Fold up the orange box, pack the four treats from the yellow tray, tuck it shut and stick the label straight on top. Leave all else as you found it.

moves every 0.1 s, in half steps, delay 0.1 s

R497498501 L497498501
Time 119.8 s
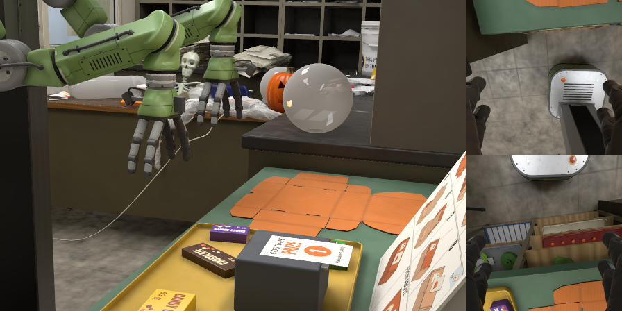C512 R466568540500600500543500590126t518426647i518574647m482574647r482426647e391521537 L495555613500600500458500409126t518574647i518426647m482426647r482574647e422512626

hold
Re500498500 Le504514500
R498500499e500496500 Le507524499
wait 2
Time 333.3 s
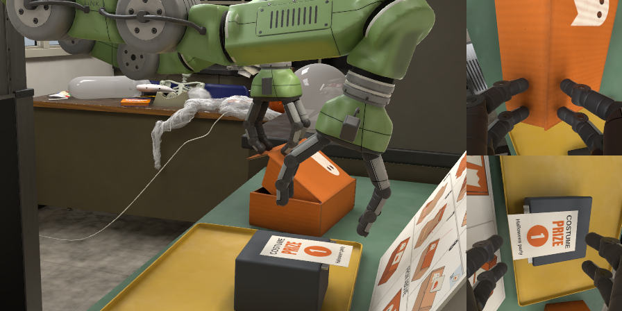C512 R532557434475597507407474527092t518446647i518554647m482554647r482446647e475497456 L523556525509599495587489453030t519523645i518477645m482478645r482521645e453518564

L497510501483500467500t500509504i500488506m500488506r500513506
L500510500484500470500
L500510500486500475500m500483507r500517506
L503512499495500488500i500490503
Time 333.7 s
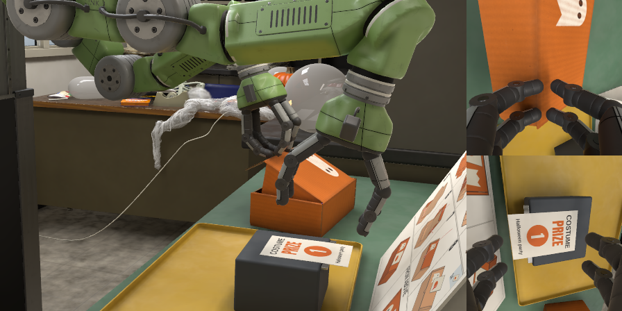C512 R532557434475597507407474527092t518446647i518554647m482554647r482446647e475497456 L524558525534592482581461456016t519518645i518486644m482485644r482515645e440529571

L503514499501500503500i500494501
L500514500499498502500r500501500
L496512503498498495500m500501500
L495506502498500495500
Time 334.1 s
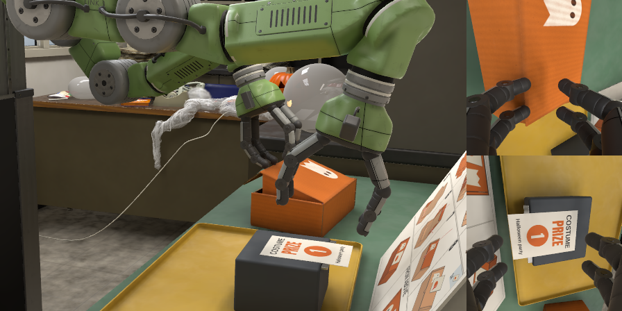C512 R532557434475597507407474527092t518446647i518554647m482554647r482446647e475497456 L524561525537590479580457457030t519523646i518477647m482475647r482523646e438531573

Li500499500m500503499
L499500502
hold
R500498509501502498500 L497500501499500497500t500503500i500495500m500499500r500503500e494488504
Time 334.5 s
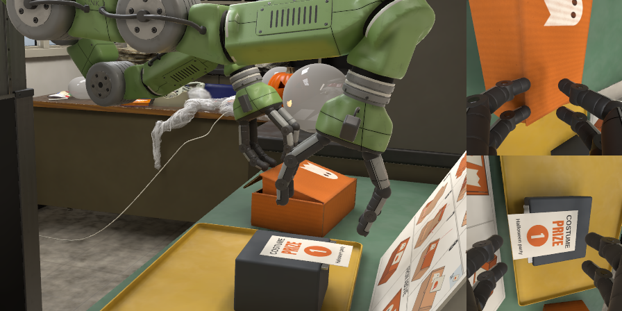C512 R532557434475597507407474527092t518446647i518554647m482554647r482446647e475497456 L524561525539589479579455457030t519523646i518477647m482476647r482523646e436532574

R512496544504506491500 L488502505496498494500t500509500i500489500m500492500r500509500e476492513
R526492584507512486500 L479502510494498490500t500510500i500485500m500488500r500511500e463504520
R529490604508516484500 L476502513495498488500m500491500r500508500
R530488606509516482500 L479498512495498488500i500497500m500494500
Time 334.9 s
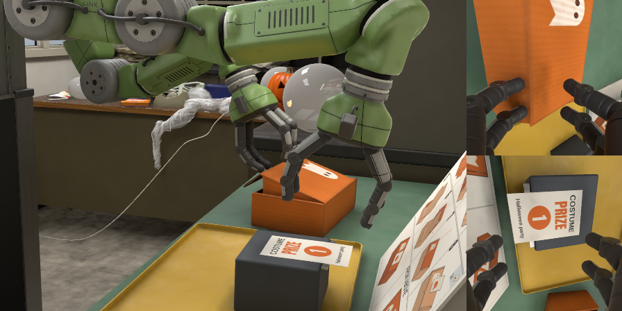C512 R536556443481598511407478531092t518446647i518554647m482554647r482446647e474498460 L522562526543587477577451459047t519531647i518468647m482470647r482530646e431531576

R530492602510514480500 L482498509495500488500i500502500m500496500
R531494600511514481500 L486500506495500488500m500498500
R535498597513514482500 L487500505495500488500m500500501
R541508594515512483500 L487500505494500490500m500501500
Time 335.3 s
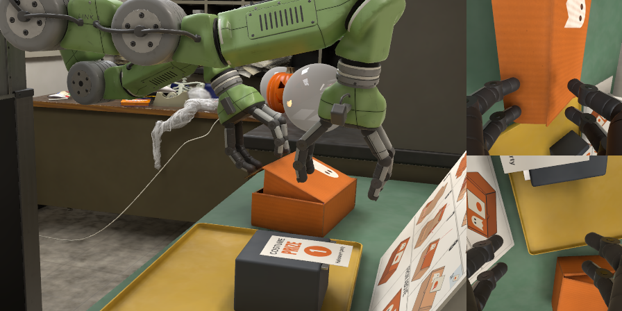C512 R543555466497598519409489540092t518446647i518554647m482554647r482446647e470503469 L519561528551582474573443462052t519533647i518465647m482464646r482534646e423533581

R547524586517506484500 L491498505496500494500m500502500
R553540577521502484500 L496498503
R555548574524502483500
R554550571524502483500
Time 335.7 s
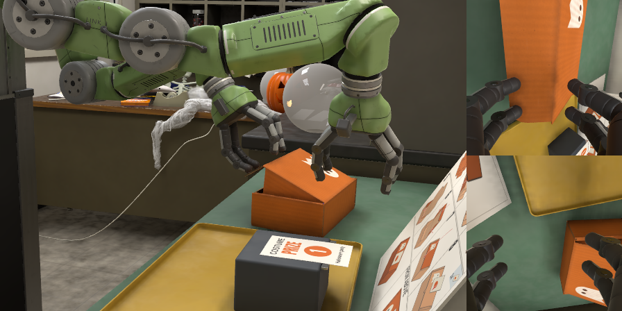C512 R555560486509595531411494544092t518446647i518554647m482554647r482446647e472506474 L517561529555579472570438464052t519533647i518465647m482466647r482534646e419533584

R542554556518502486500
R527562540510502489500
R515566528
R506562519502500496500
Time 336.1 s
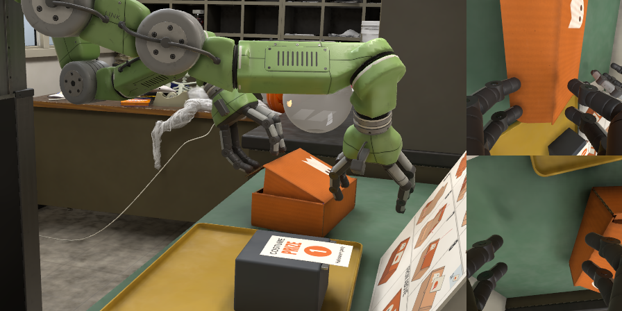C512 R565572499517589543411496545092t518446647i518554647m482554647r482446647e477506477 L517561529555579472570439463052t519533647i518465647m482466647r482534646e419533584

R495546511
R488528505
R488512501
hold
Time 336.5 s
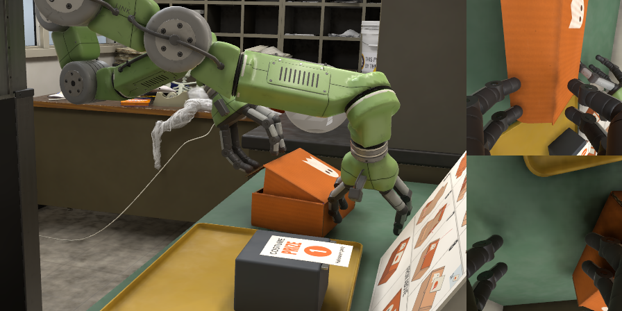C512 R565583503518588543411497544092t518446647i518554647m482554647r482446647e479505478 L517561529555579472570439463052t519533647i518465647m482466647r482534646e419533584

hold
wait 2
Ri500501499
R494500499m500501499 L498498499
Lm500499500
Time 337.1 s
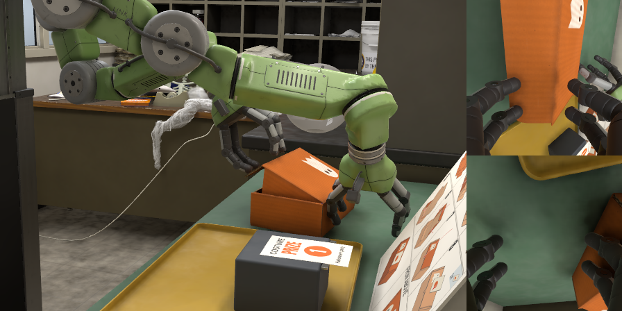C512 R564583503518588543411497545092t518446647i518554647m482553647r482446647e478506478 L517561529555579472570439463052t519533647i518465647m482466647r482534646e419533584

R494498499
Rm500502500
Rm500503500
R498498499
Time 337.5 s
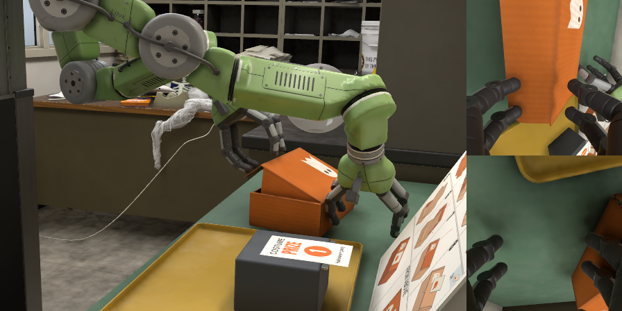C512 R564583502518588543411497545092t518446647i518553646m482553646r482446647e478507478 L517561529555579472570439463052t519533647i518465647m482465647r482534646e419533584

L496502500500502500500
L495506502
L497516501500502500500m500501500
L503526499
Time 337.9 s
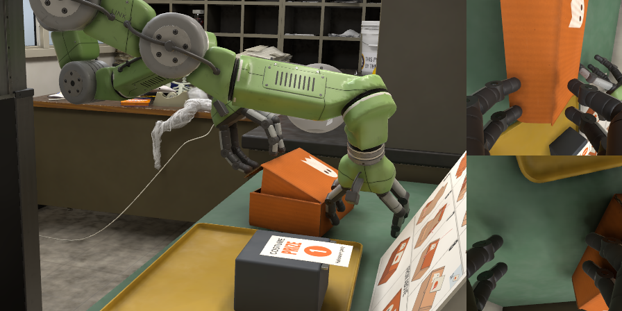C512 R564583502518588543411497545092t518446647i518554646m482554647r482446647e478507478 L517562529554579471570439463052t519533647i518465647m482466647r482534646e418533584

L509522495
L512512493
L512500493
L513490491
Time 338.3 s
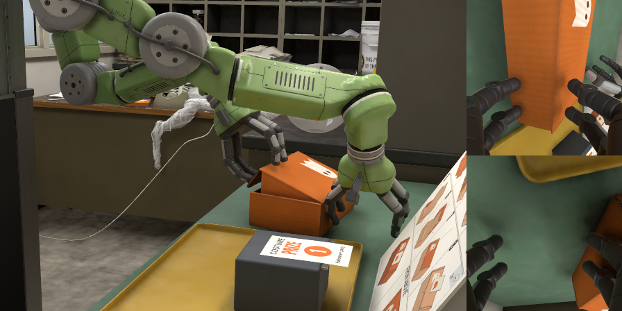C512 R564583502518588543411497545092t518446647i518554646m482554647r482446647e478507478 L519566528554579471570439462052t519533647i518466647m482466647r482534646e419534583

Rm500501500 L513488491
L513488491
L513490491500500500500i500501500
L513494491501500503500
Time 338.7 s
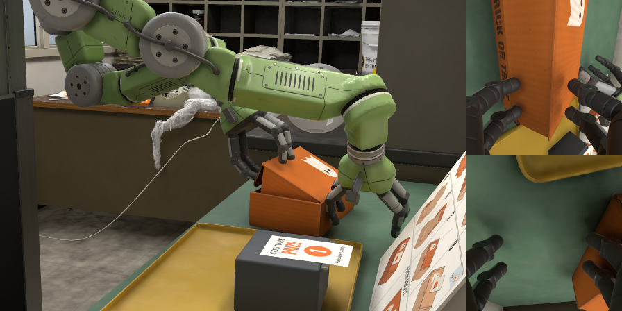C512 R564583502518588543411497545092t518446647i518554646m482555647r482446647e478507478 L522564526554579471570439462052t519533647i518465647m482465647r482534646e423534581

hold
Ri500500501 L501498498
hold
hold
L498502499502500501500t500498500r500498500
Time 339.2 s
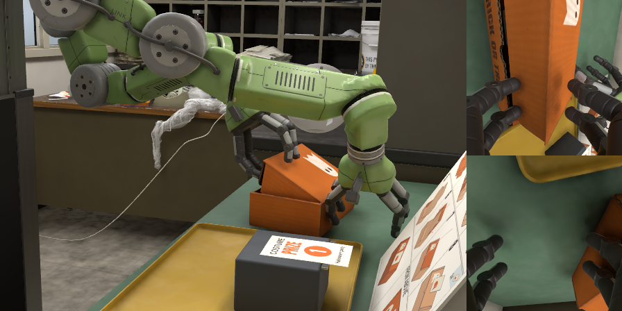C512 R564583502518588543411497545093t518446647i518555647m482554647r482446647e478507478 L524564525553580471570440462052t519533647i518465647m482465647r482534646e426534579

L498504499504500506500t500492500i500500501m500501500r500492500
Rm500501500 L501502498506500514500t500498500i500502500m500502500r500499500
L504500497509500518500t500496499i500509499m500509499r500493499
L501496498507500512500
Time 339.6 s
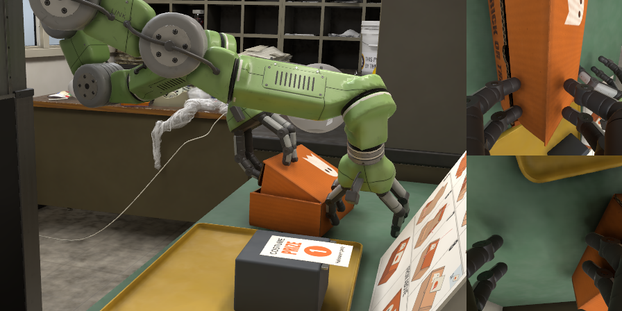C512 R564583502518588543411497545092t518446647i518554647m482554647r482446647e478507478 L524564525548584474574445460047t519529647i518466647m482466647r482529646e429533578

L498494499t500495499i500511498m500511498r500492498
L495496502499500497500t500495499i500509498r500493498
Rm500500499 L492498503495500491500t500495499i500507499r500493499
L489504504495500488500t500495499i500505499m500505499r500493499
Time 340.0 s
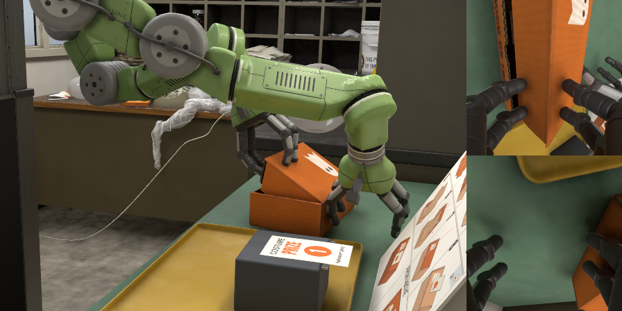C512 R564583502518588543411497545092t518446647i518554647m482554647r482446647e478507478 L524564525544586476576450459036t519526646i518474645m482474645r482526645e431532576

L491510505495500488500i500505500
Rm500501500 L492514503493500488500t500496500m500504500r500494499
L492514503493500488500i500505499m500505500
L492512503495500488500t500497500i500506499r500494499
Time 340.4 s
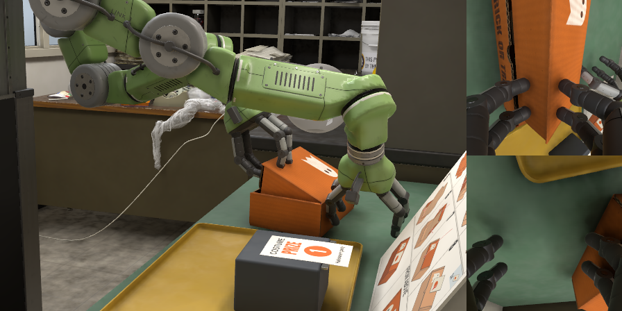C512 R564583502518588543411497545092t518446647i518554647m482553646r482446647e478507478 L522566526551581472571442461030t519523645i518476646m482477645r482522645e425534580

L492510503495500491500t500497499r500495499
L495506502496502494500i500504499
Rm500501501 L497502501
hold
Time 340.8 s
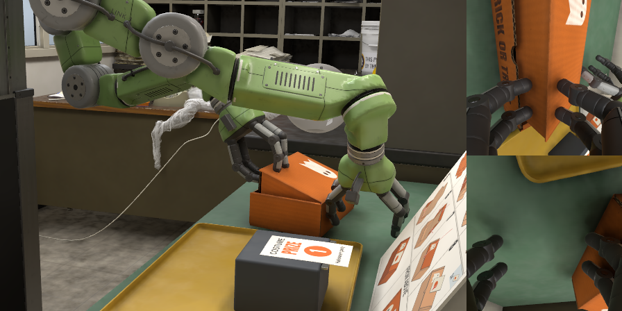C512 R564583502518588543411497545092t518446647i518554647m482554646r482446647e478507478 L521568526556577469567436463027t519521645i518478646m482479646r482521645e420535583

hold
Rm500501500 L501496498511498519500
L501492498521498539500
L502490496524500545500t500496500i500505499m500505499r500495499
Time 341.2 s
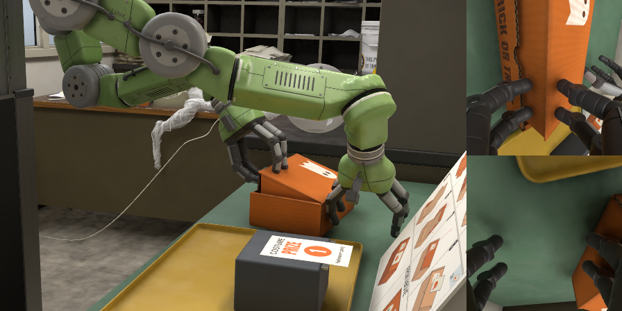C512 R564583502519588543411497545092t518446647i518554647m482554647r482446647e478507478 L521568526552580472571441462026t519521645i518479645m482479646r482520645e423535581

Ri500500499m500501499 L502492496525500548500t500497500i500505499m500505499
L498496499524500543500t500497500m500505499r500495499
Rm500499500 L496504503520502537500t500497499i500504499m500505499r500495499
L495512502516502530500t500506502i500494502m500494502r500506502
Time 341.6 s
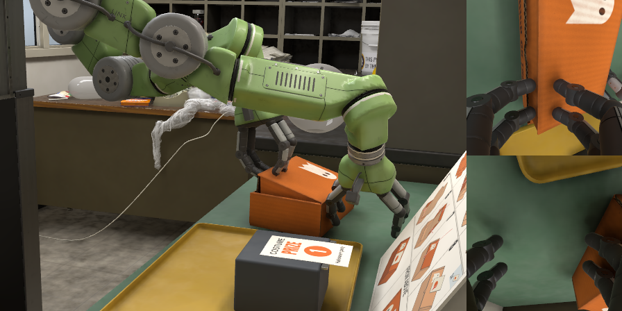C512 R564583502518588543411497545092t518446647i518554646m482555647r482446647e478507478 L521567526522597488585474454018t519517645i518483644m482483645r482517645e442528570

L495514502514500525500r500508503
L495514502510500516500r500510503
L497506501504500506500r500507502
Lr500506501
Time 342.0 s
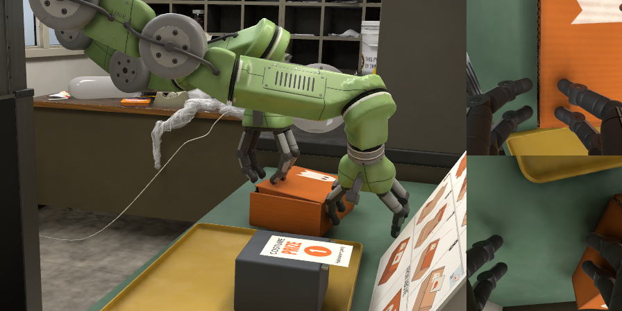C512 R564583502518588543411497545092t518446647i518554646m482554647r482446647e478507478 L520570527504600498588495452028t519522647i518478646m482478647r482521646e451523565

hold
L497502501501500503500
L497508501504500506500r500499500
L497512501504500506500r500498500
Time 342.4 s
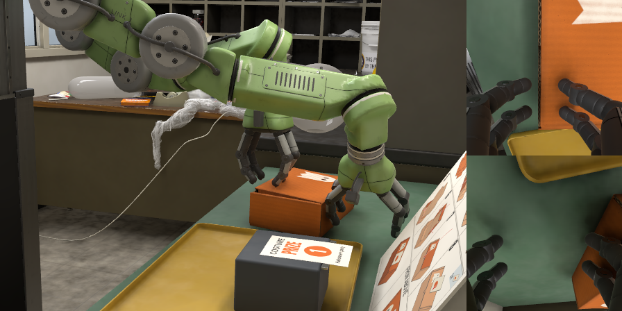C512 R564583502518588543411497545092t518446647i518554646m482554647r482446647e478507478 L520571527503600498588497452029t519523647i518478646m482478647r482527647e451523565

L497514501r500497500
L497510501r500496500
Lr500496500
hold
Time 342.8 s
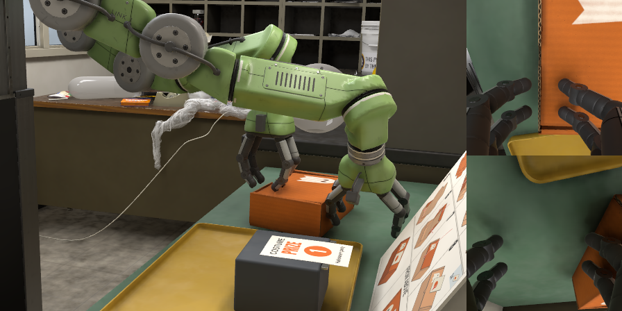C512 R564583502518588543411497545092t518446647i518554646m482554647r482446647e478507478 L520573527500600500588500452029t519523647i518478646m482478647r482525647e453523564

Lr500496499
L497496501r500495499
L497486501
L498474499r500499500
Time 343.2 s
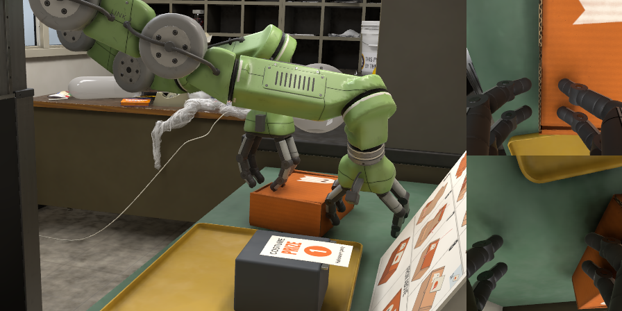C512 R564583502518588543411497545092t518446647i518554646m482554647r482446647e478507478 L519573527500600500588500452029t519523647i518478646m482478647r482523646e453523564

L497468501r500501500
L497476501r500502500
hold
hold
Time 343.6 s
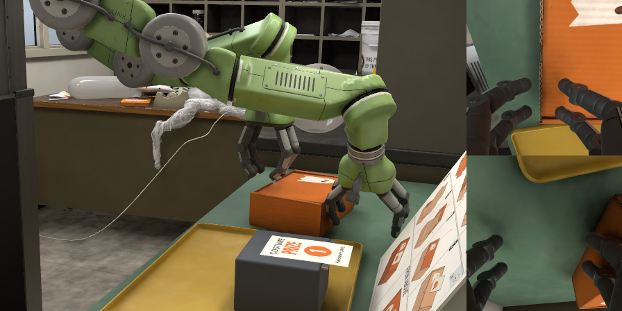C512 R564583502518588543411497545092t518446647i518554646m482554647r482446647e478507478 L519568527500600500588500452029t519523647i518478646m482478647r482522646e453520564

R502470492 L508482502t500498500i500501500m500501500r500499500
R504440482 L519468507497500501500t500494500i500504500m500505500r500496500
R492420471497500501500 L530468512488500505500
R472414462496500505500 L537476516482500509500t500494500i500504500m500505500r500496500
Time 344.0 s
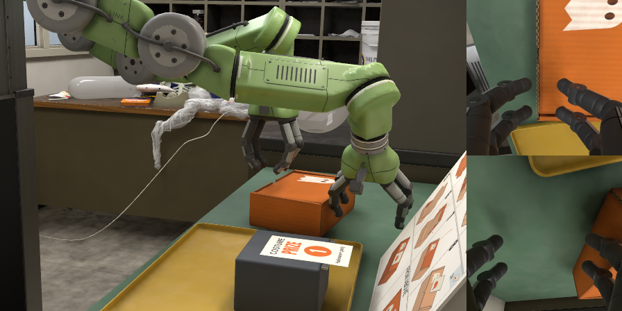C512 R565577500519588543411497545092t518446647i518554646m482554647r482446647e477507477 L522564528500600499588500452026t519521647i518479646m482479647r482521646e455518564

R455426447488500510500 L544480519476500513500t500494500i500504500m500505500r500496500
R442444432480500514500 L547486523472500515500t500494500i500504500m500505500r500496500
R437452424476500517500 L550488525471500515500t500494500i500504500m500505500r500496500
R437456424477498520500 L548488524471500515500t500494500i500504500m500505500r500496500
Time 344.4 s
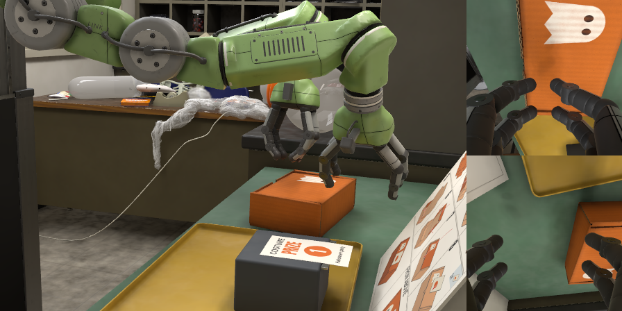C512 R556561489514593535411497546092t518446647i518554646m482554647r482446647e470509475 L531560532489598482588501452013t519513647i518484646m482485647r482517646e465514566

R443468416481494520500 L543490521471500515500t500494500i500504500m500505500r500496500
R451482409483490521500 L539492517471500515500t500495500i500505500m500505500r500496500
R457494401488486521500 L532496511472500515500i500505500m500506500r500495500
R462502397489484522500 L529498510471500517500i500505500m500505500r500495500
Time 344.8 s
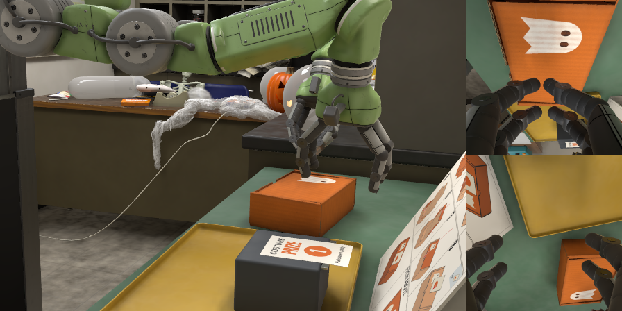C512 R544554470501598521410492543092t518446647i518554646m482554647r482446647e468505470 L541558535477589461588501452001t519505647i518488646m482491647r482512646e479508570

R464508397489484522500 L527500509471502517500i500505500r500495500
R464506397490484520500 L524500510472502515500i500506500r500495500
R464506397490484520500 L524500510474500516500t500495497i500506497m500507497r500494497
R464504405491484518500 L521500508474500516500t500496498i500504498m500506498r500496498
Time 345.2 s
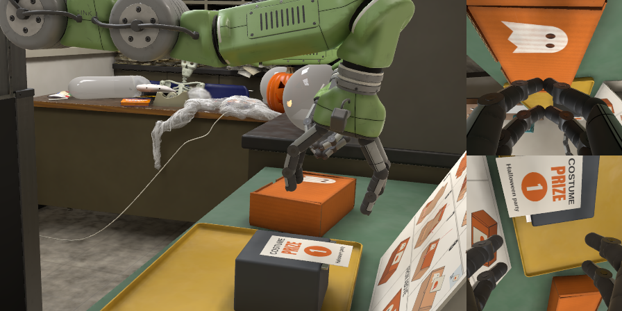C512 R536556447484598513408481533092t518446647i518554646m482554647r482446647e471500461 L547558537465575443586503450000t519505648i518492648m482494647r482508647e492503575

R475502441493490510500e512486479 L512498503484500510500e540496513
Lt500496498i500506497m500507497r500495498
L495498502
Lm500506497
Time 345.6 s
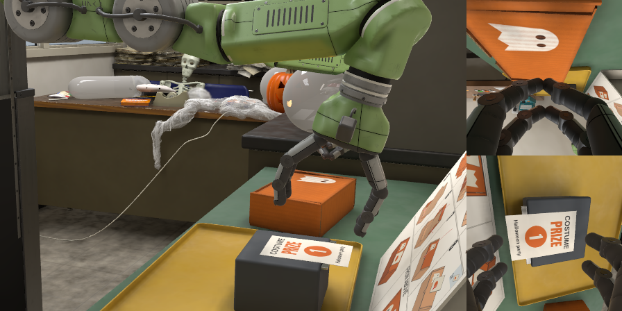C512 R531557434475597508407474527092t518446647i518554646m482554647r482446647e473497456 L551558537459564435586504449000t519505647i518492647m482495647r482508647e500501578

hold
R497498501 Li500505498r500495498
R498510499
R499534497 Lt500497498m500505497
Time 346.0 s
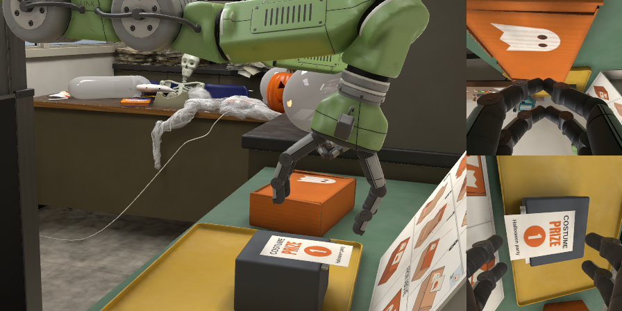C512 R531557434476597507407474528092t518446647i518554646m482554647r482446647e473497456 L550558538459564435586504449000t519504647i518492647m482495647r482508647e500501578

R498548499
R498546499 Lr500496498
R497542501e508504497
R496538500 Li500504498m500505498
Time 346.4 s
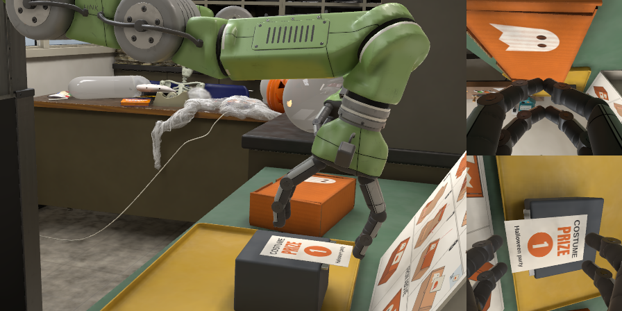C512 R531566433475597507407474527092t518446647i518554646m482554647r482446647e474501456 L551558538459564435586504449000t519505646i518492647m482495646r482508647e500501578

R492526503
R485512504
R482500505
R482496505 Lt500497499
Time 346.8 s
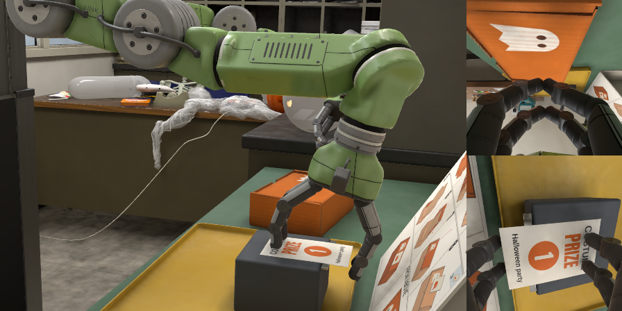C512 R530572434475597507407474528092t518446647i518554646m482554647r482446647e473503456 L551558538459564435586504449000t519505646i518492646m482495646r482508646e500500578

R484494505
R489488504
R492482503
R490480502 Lm500504498
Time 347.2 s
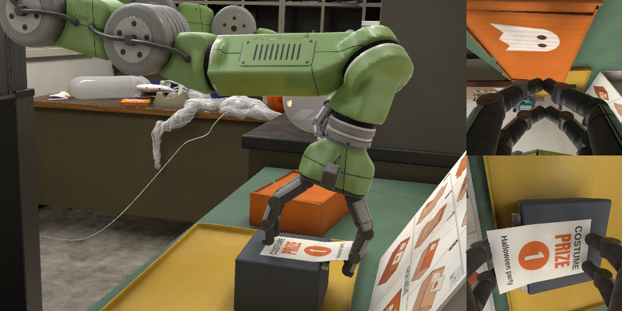C512 R528571434476597507407475527094t518444647i518554646m482554647r482446647e470505457 L551558538459564435586504449000t519505646i518492646m482495646r482508646e500500578

R490480502t500502500 Lt500498498
R490478502 Lr500497498
R492484503
R495492502
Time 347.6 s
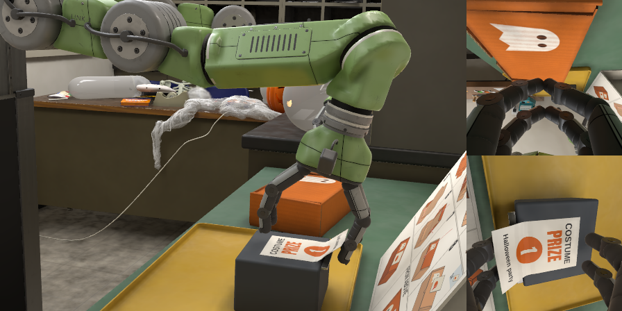C512 R527566435476597507407475528092t518446647i518554646m482554647r482446647e469504457 L551558538459564435586504449000t519505646i518492646m482495646r482508646e500500578

Lt500497499
hold
hold
R500498500t500504500i500494501m500496500r500504500 Li500503499
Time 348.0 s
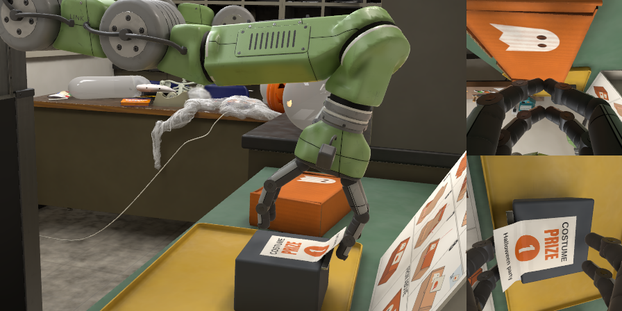C512 R526566435476597507407475528092t518446647i518554646m482554647r482446647e469503458 L551558538459564435586504449000t519505646i518492646m482495646r482508646e500500578

R503500499
R503500499t500504500i500494500m500496500r500504500
R503500499i500496500m500496500r500504500
R503500499t500502500i500496500m500496500r500504500
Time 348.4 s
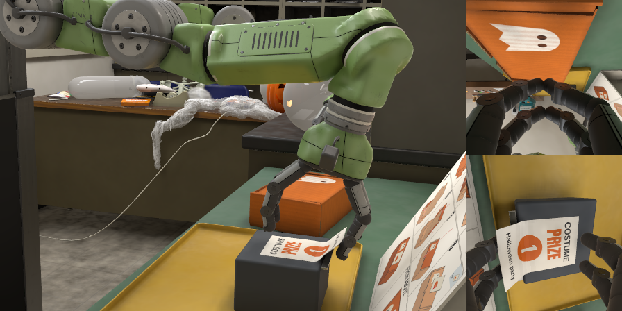C512 R527566435475597507407474528083t518450647i518549647m482550647r482449647e470503457 L551558538459564435586504449000t519505646i518492646m482495646r482508646e500500578

R501500498500500500500t500502500i500495500m500496500r500504500
R501500498t500503500i500495500m500496500r500505500
R503498499t500503500i500495500m500496500r500505500
R503498499t500503500i500495500m500496500r500505500
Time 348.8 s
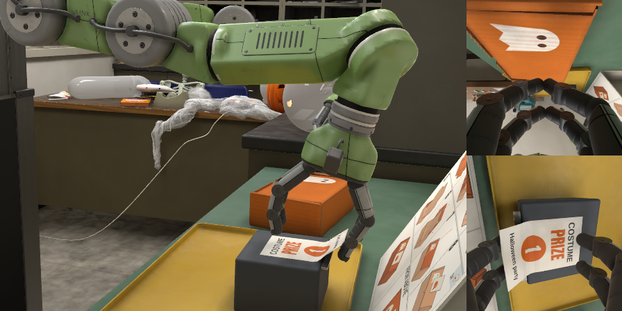C512 R529566434475597507407474528075t518453647i518543647m482546647r482454647e471502457 L551558538459564435586504449000t519505646i518492646m482495646r482508646e500500578

R503500499t500504500i500495500m500495500r500505500
R503498499t500504500i500495500m500495500r500505500
R502500501t500505500i500495500m500495500r500505500
R503498499t500505500i500495500m500495500r500505500
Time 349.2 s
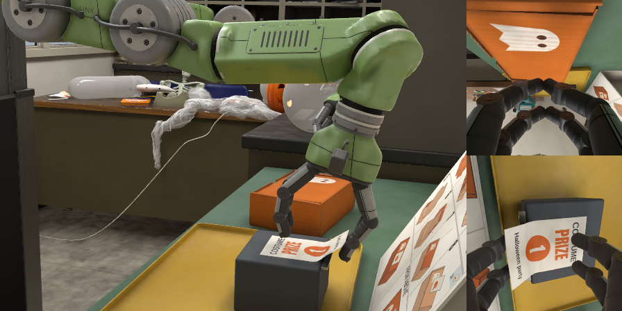C512 R530567434475597507408474528065t518457647i518538647m482540647r482460647e473501456 L551558538459564435586504449000t519505646i518492646m482495646r482508646e500500578

R503500499t500505500i500495500m500495500r500505500
R501500498t500505500i500495500m500495500r500505500 Lt500498499
R503498499t500505500i500495500m500495500r500505500
R502498501t500505500i500495500m500495500r500505500
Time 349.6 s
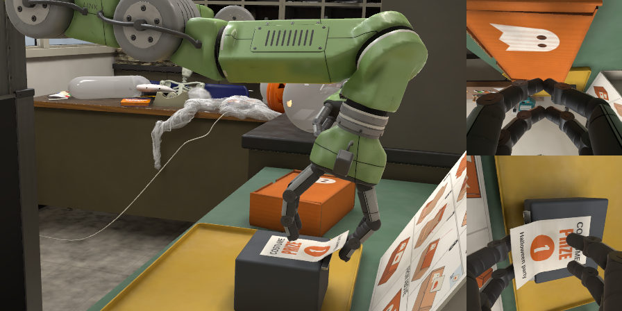C512 R531567433475597507407474528053t518463647i518532647m482535647r482466647e474500456 L551558538459564435586504449000t519505646i518492646m482495646r482508646e500500578

R502498501t500505500i500495500m500494500r500505500
R501500498t500505500i500495500m500494500r500506500
R501500498t500505500i500494500m500494500r500506500
R503500499t500505500i500494500m500494500r500506500
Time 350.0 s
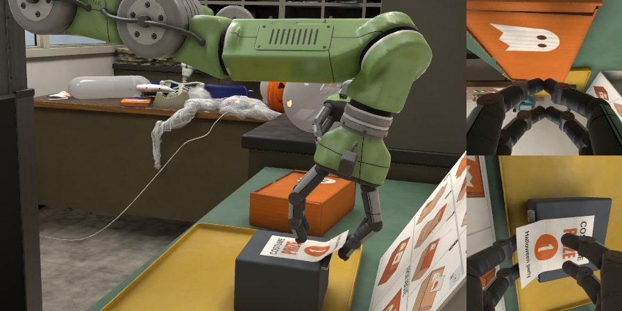C512 R532567433475597507407474528041t518470647i518526647m482528647r482472647e475499455 L551558538459564435586504449000t519505646i518492646m482495646r482508646e500500578

Rt500505500i500494500m500494500r500506500
R502498501t500505500i500494500m500494500r500506500
R503498499t500505500i500494500m500494500r500506500
R501498498t500505500i500494500m500494500r500506500
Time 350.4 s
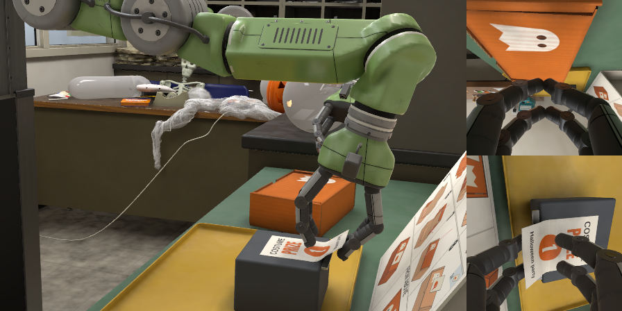C512 R534567433475597507407474528027t518476647i518519647m482521647r482479647e477497455 L551558538459564435586504449000t519505646i518492646m482495646r482508646e500500578

R500500500t500505500i500494500m500494500r500506500
R503498499t500505500i500494500m500494500r500506500
R501498498t500505500i500494500m500494500r500506500 Lt500497499
R500498500t500505500i500494500m500494500r500506500
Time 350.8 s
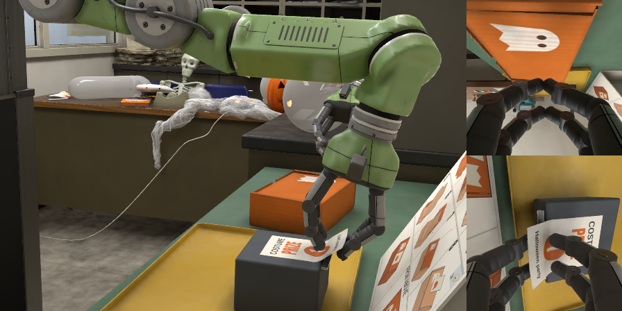C512 R535568432475597507407474528014t518483647i518512647m482514647r482486647e478495454 L551558538459564435586504449000t519505646i518492646m482495646r482508646e500500578

R500500500t500505500i500494500m500494500r500506500
R502498501t500505500m500494499r500506499
R500498500t500505500i500498499m500498499r500506499
R503500499t500503499i500492497m500493497r500506497
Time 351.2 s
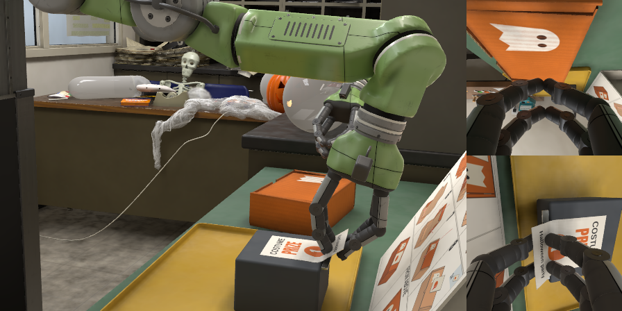C512 R536568432475597507408474528005t518488647i518509648m482509648r482491648e480493454 L551558538459564435586504449000t519505646i518492646m482495646r482508646e500500578

R503500499t500506496i500483492m500485493r500513493 Lm500503498
Rt500510494i500476488m500478489r500518490
Rt500505497i500482492m500484493r500513494 Lr500497499
hold
